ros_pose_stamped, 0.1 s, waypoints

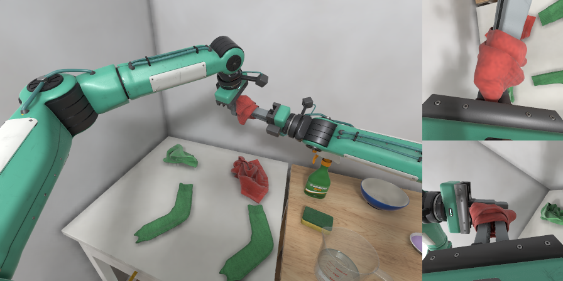R 731 21 1151, 41 91 7, 61 -22 -76, 10. L 762 66 1135, 45 -12 -88, -80 39 -46, 8. Base. Head 12 32. Camera 144 18 1403, 83 18 -53, 21 -98 0
right_pose: {position: {x: 0.7311, y: 0.0209, z: 1.1507}, orientation: {x: -0.676, y: -0.094, z: -0.391, w: 0.618}}
right_gripper: {position: 0.0098}
left_pose: {position: {x: 0.7624, y: 0.0665, z: 1.1350}, orientation: {x: -0.522, y: 0.818, z: -0.180, w: 0.163}}
left_gripper: {position: 0.0085}
base: {forward: 0.0000, left: 0.0000, turn_left: 0.000}
head: {pan: 0.210, tilt: 0.559}

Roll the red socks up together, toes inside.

right_pose: {position: {x: 0.7289, y: 0.0140, z: 1.1500}, orientation: {x: -0.676, y: -0.093, z: -0.391, w: 0.618}}
right_gripper: {position: 0.0101}
left_pose: {position: {x: 0.7626, y: 0.0688, z: 1.1355}, orientation: {x: -0.518, y: 0.819, z: -0.186, w: 0.163}}
left_gripper: {position: 0.0067}
base: {forward: -0.0003, left: 0.0002, turn_left: 0.000}
head: {pan: 0.210, tilt: 0.563}
